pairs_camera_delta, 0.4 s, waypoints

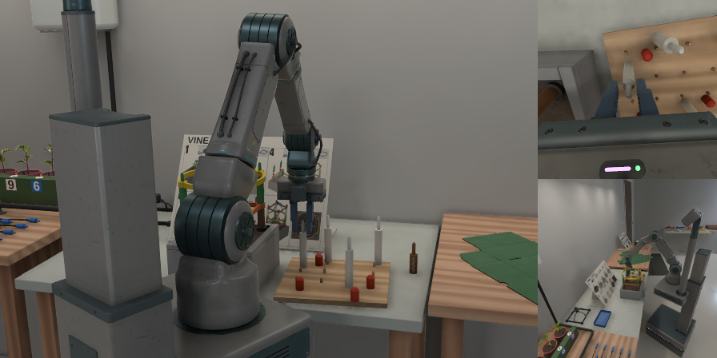R 81 117 1639, 2 97 25, 97 4 -24, 24. Base. Camera 1367, -3 -97 -24

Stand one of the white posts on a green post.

position x=+0 y=+0 z=+0 grip=-24 | base forward=+0 left=+0 turn_left=+0.0
